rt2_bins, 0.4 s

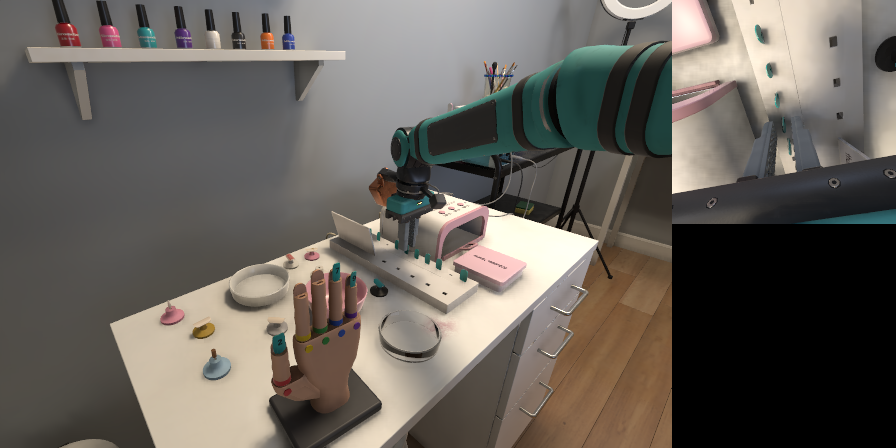R 867 -393 50, 0 0 -100, 4 100 0, 18. Camera 440 208 435, 68 -60 -42, -67 -74 -1

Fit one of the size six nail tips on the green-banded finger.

0 128 128 128 128 128 128 255
